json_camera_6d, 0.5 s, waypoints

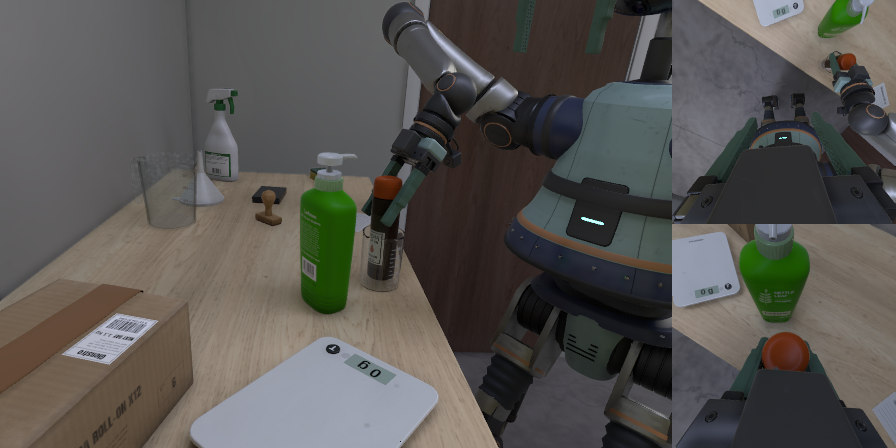R 69 -18 722, -54 84 0, -49 -32 81, 45. L 270 -222 547, -5 94 34, -63 -29 72, 80. Camera 353, 5 -94 -34
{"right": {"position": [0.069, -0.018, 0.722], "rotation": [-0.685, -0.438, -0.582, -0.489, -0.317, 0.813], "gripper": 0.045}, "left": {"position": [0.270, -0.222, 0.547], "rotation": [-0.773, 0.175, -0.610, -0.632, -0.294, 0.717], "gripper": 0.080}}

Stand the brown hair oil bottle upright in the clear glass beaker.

{"right": {"position": [0.069, -0.008, 0.726], "rotation": [-0.686, -0.436, -0.583, -0.489, -0.317, 0.813], "gripper": 0.036}, "left": {"position": [0.270, -0.222, 0.547], "rotation": [-0.773, 0.175, -0.609, -0.632, -0.294, 0.717], "gripper": 0.080}}
